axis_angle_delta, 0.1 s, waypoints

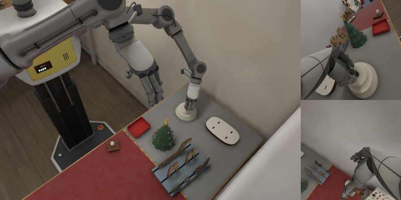R 611 106 650, 0 0 -100, 100 0 0, 104, tips 9 -10 133, 25 112 135, 7 113 135, -11 113 131. L 511 542 80, 1 1 -100, -57 82 0, 26, tips 15 -29 134, 25 -72 135, 7 -72 135, -11 -73 132. Base. Camera 928 -168 1111, -45 43 -78, 67 74 2

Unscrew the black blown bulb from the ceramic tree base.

right position: 0.0 -0.1 0.0; rotation: 0.99 -0.14 -0.03 0.1
left position: 0.3 0.0 0.0; rotation: 0.00 0.02 -1.00 38.2; gripper: 2.6; thumb: 0.0 0.0 0.0; index: 0.0 0.0 0.0; middle: 0.0 0.0 0.0
base: 0.0 0.0 0.0
